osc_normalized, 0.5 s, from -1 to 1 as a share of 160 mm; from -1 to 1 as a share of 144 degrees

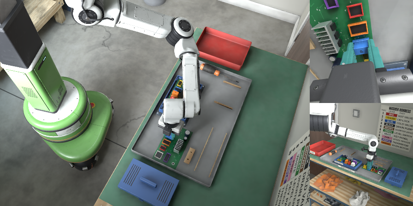R 702 -228 31, 0 0 -100, -97 23 0, 27. Base. Camera 770 -750 1187, -13 49 -86, 97 24 -1

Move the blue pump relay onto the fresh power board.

[0.000, -0.001, -0.005, 0.000, 0.000, 0.000, 0.17, 0.000, 0.000, 0.000]
